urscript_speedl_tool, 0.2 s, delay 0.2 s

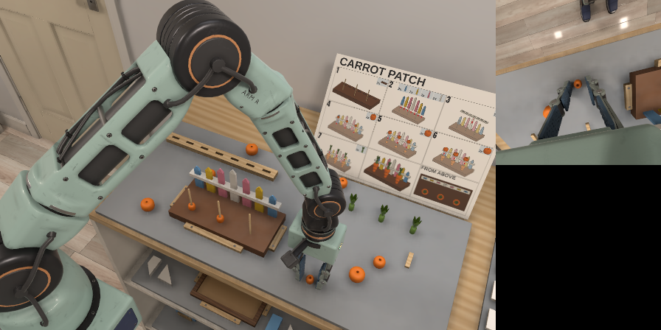R 108 877 483, -1 100 0, -88 -1 47, 34. Base. Camera 912, -2 73 68, 100 3 0

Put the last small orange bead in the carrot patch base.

speedl(in_tool([0.000, 0.000, 0.000, 0.00, 0.00, 0.00]), a=5)
rq_move(227)
set_base([0.000, 0.000, 0.00])
